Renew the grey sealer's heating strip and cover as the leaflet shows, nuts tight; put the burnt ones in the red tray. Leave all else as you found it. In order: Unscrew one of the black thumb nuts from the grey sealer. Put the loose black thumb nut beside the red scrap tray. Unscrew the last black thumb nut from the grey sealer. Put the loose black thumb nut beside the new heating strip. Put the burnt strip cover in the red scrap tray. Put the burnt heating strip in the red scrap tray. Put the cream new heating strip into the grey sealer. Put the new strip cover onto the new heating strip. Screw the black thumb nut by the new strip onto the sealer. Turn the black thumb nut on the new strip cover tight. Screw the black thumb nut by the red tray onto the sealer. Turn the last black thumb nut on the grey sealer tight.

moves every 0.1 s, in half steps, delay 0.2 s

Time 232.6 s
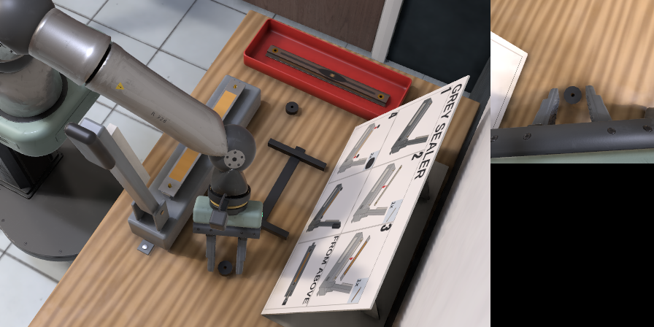C561 R492774349494584445401500510038e422679407

R500500500500500500462
hold
hold
hold
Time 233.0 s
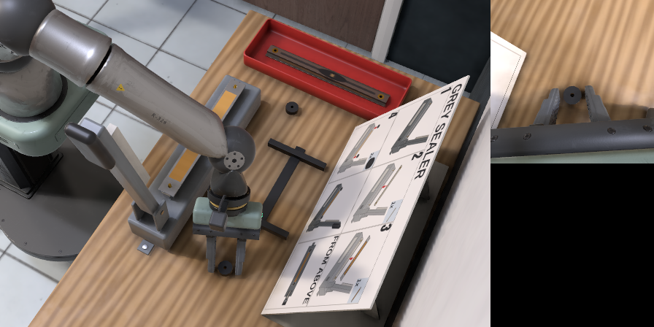C561 R492774348494584445401500510024e422680407

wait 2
R500490500
R499478503500498500500
R494466520500492500500
R487456542500484500500
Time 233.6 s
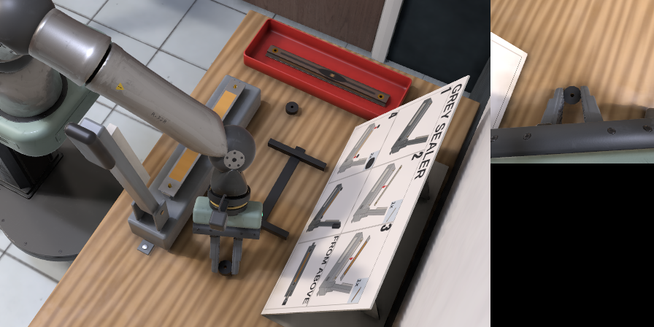C561 R492772349495584445400500509024e421679408

R480448561500478500500e448452548
R469450570500476500500e440448558
R458452572500476500500
R453454571501474502500
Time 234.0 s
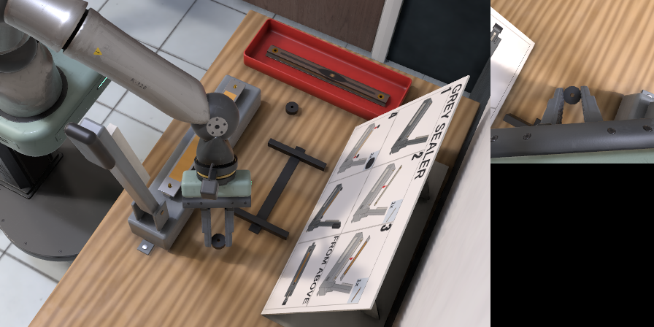C561 R488763359502583445400500496024e414671415

R444458565503474501500
R440462558503476501500
R440474548500478500500
R449490535500482500500
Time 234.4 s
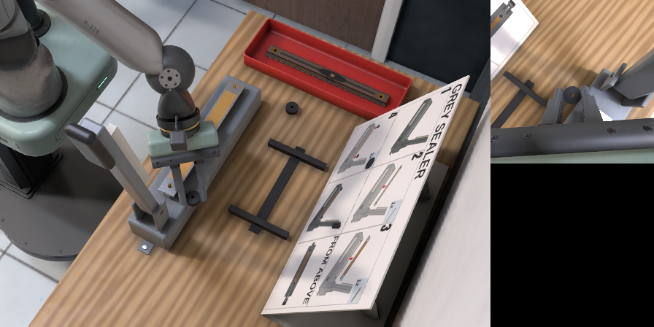C561 R477753374513583446403500477024e399660435

R471504518
R492512505501498502500
R499512498
R500504500
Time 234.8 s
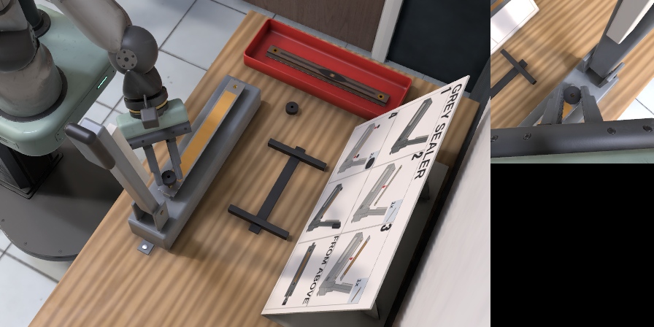C561 R468751381519583448406500467024e392657454

hold
hold
R499502498
R499506498
R500508500
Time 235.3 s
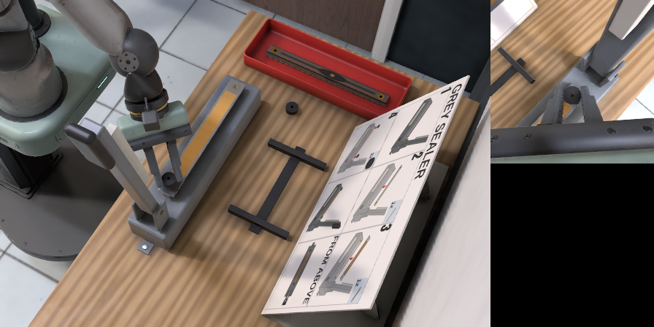C561 R468752380518584448406500467024e392657453

R500508500
R500508500500498500500
R500506500500502500500
R500504500500516500500
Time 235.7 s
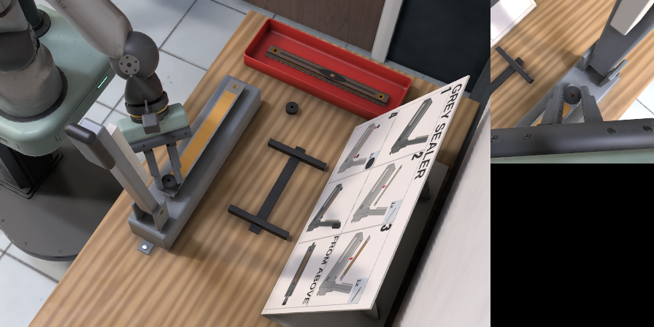C561 R468754380518584448406500466024e392657452

R500502500500530500500
R498502501500538500500
R498502501500538500500
R498502501502538499500
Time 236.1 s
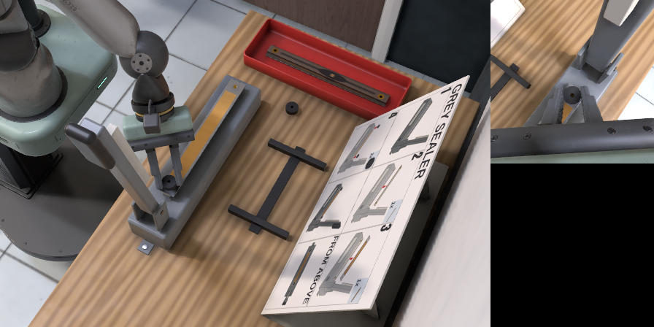C561 R468754380508583445401500486024e395657447

R498502501502538499500
R498502501500538500500
R498502501500536500500
R500502500500522500500
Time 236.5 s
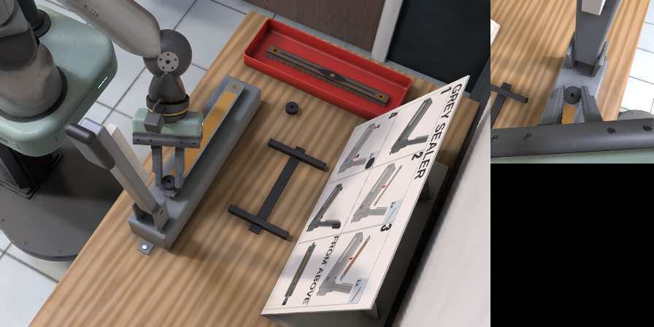C561 R468754380494584445401500511024e398659441

hold
hold
R500500500502500499510
R500500500502500499508
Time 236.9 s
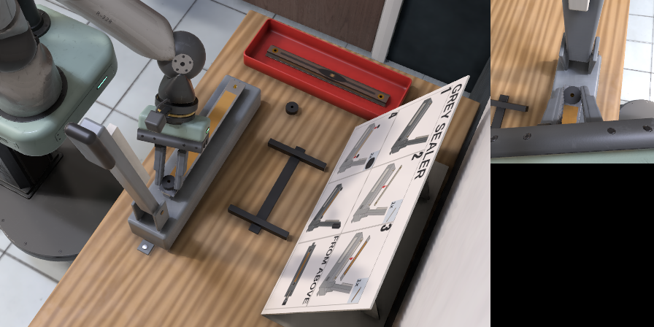C561 R467754380486583446403500524024e401660436

R504502500
R508504502
R511504514
R511500528
